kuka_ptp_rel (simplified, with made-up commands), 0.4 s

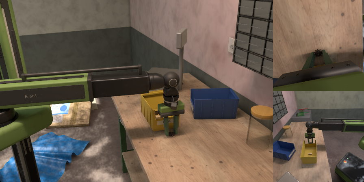R joints -44 207 0 -89 82, 578 506 779, 1 1 -100, -62 -78 -1, 32. Torso joints 535. Camera 1076 -394 1423, -56 73 -39, 80 59 -4

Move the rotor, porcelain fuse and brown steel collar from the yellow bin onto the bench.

GRIP(22.0)
SET_torso({t1 -1.0})
